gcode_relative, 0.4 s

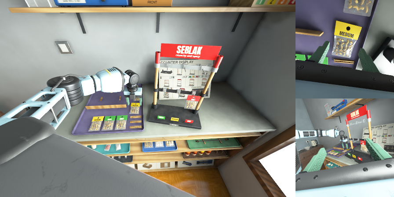R 362 -366 293, 40 90 18, 91 -40 -1, 101. L 574 305 61, 0 -1 -100, 33 -95 0, 75. Base. Head 21 42. Camera 112 30 584, 69 26 -67, 35 -94 0

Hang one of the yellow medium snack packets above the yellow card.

T2 G91 G1 X0.7 Y0.4 Z-17.0 A0.2 B0.1 C-0.2 S75.1
